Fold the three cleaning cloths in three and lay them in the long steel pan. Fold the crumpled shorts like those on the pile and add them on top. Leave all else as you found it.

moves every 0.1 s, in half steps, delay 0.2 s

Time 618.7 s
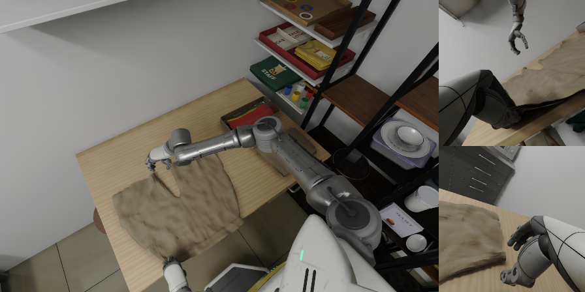C556 R435735377495600499400495497049t513518634i525583636m507583635r489584631e546661370 L458763283475585546548553430000t517461635i519445635m508448636r488449632e502718159

R503516498e497518500 Lt504469487
R503508498e497510500 Lt504469487
Re499504498 Lt504469487
R502500499 Lt504469487
Lt504469487
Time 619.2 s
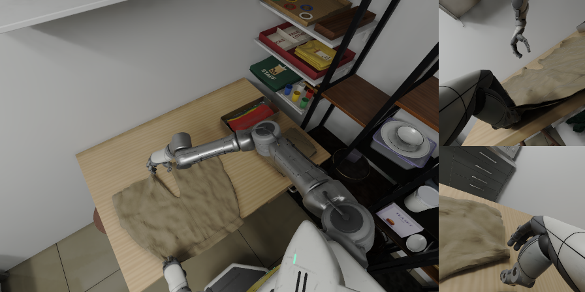C556 R435742377495600500400495497049t513518634i525583636m507583635r489584631e546667370 L458763283474585546548553430000t517461635i519445635m508448636r488449632e498723157

Lt504469487
Lt504469487
L502500499t504469487
L504500502t504469487 B500500502
L508500507500502500500t504469487 B500501505
L511500512500504500500t504469487 B500502509
L512500516500506500500t504469487 B500503512
L514498519500506500500t504469487 B500503514
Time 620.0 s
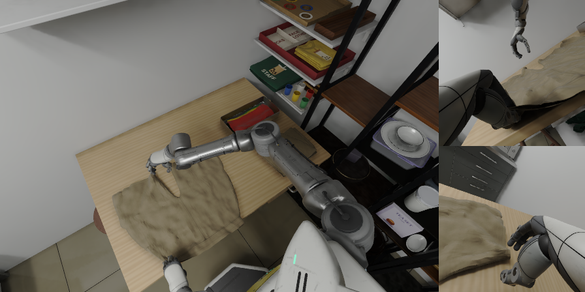C556 R434742376495600499400495497049t513518634i525583636m507583635r489584631e545667370 L458763283474585546548553430000t517461635i519445635m508448636r488449632e499724158

L518498521500508500500t504469487 B500503516
L523498525500508500500t504469487 B500504519
L523500528500508500500t504469487 B500504521
L524500529500510500500t504469487 B500505522
L525498531500510500500t504469487 B500505523
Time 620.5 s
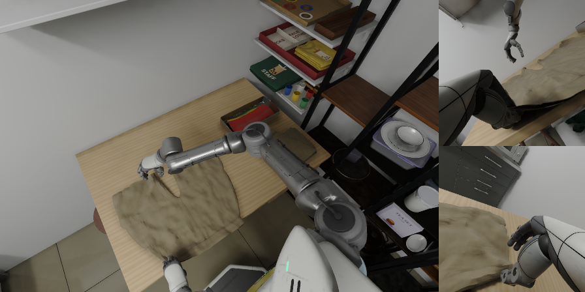C556 R425742369495600499400495491049t513518634i525583636m507583635r489584631e537667369 L458763284474585546547553429000t517461635i519445635m508448636r488449632e499726157

L527498533500510500500t504469487e477512522 B500505524
L527498533502510499500t504469487e477512522 B500505524
L527498533500510500500t504469487e478512521 B500505523
L525500531500510500500t504469487e481512521 B500505523
L525500531500508500500t504469487e481510521 B500504522
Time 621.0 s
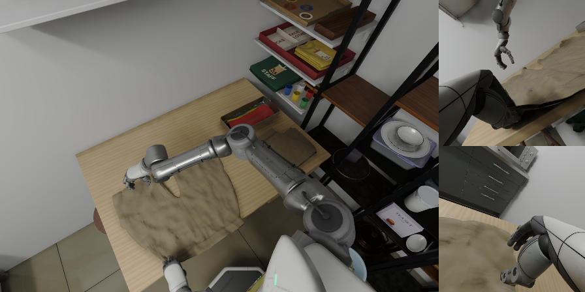C556 R412742357495600499402495483049t513518634i525583636m507583635r489584631e523667366 L458763283475585546547553429000t517461635i519445635m508448636r488449632e498729157

L523498528500508500500t504469487e483510520 B500504520
L522498526500508500500t504469487e486508518 B500504518
L520498520502508499500t504469487e486508515 B500504516
L516498518t504469487e487506512 B500503514
L512498513500504500500t504469487e488506511 B500502511
